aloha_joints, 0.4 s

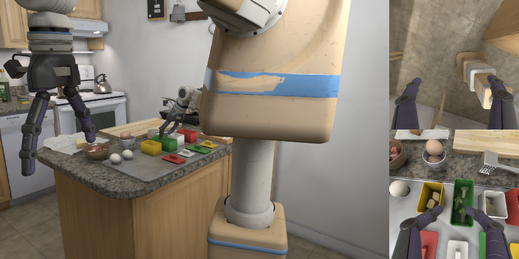R joints 15 2 52 90 -20 -70 78, 414 -553 1003, 51 -20 -84, -37 -93 0, 43, tips 0 -30 146, 0 29 147. L joints 114 48 -102 133 -84 16 -95, 294 285 1221, 0 0 -100, 0 -100 0, 126, tips 0 75 146, 0 -74 147. Torso joints 742. Base. Camera -10 661 1376, 22 -94 -27, -97 -23 1
[1.990, 0.831, -1.772, 2.323, -1.460, 0.280, -1.662, 1.00, 0.000, 0.075, 0.146, 0.000, -0.074, 0.147, 0.256, 0.029, 0.908, 1.564, -0.346, -1.229, 1.360, 0.34, 0.000, -0.030, 0.146, 0.000, 0.029, 0.147, 0.742, 0.000, 0.000, 0.000]

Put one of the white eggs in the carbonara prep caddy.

[1.990, 0.832, -1.772, 2.323, -1.460, 0.280, -1.662, 1.00, 0.000, 0.075, 0.146, 0.000, -0.074, 0.147, 0.205, 0.083, 0.331, 1.546, 0.164, -1.173, 1.536, 0.39, 0.000, -0.034, 0.146, 0.000, 0.033, 0.147, 0.742, 0.000, 0.000, 0.000]
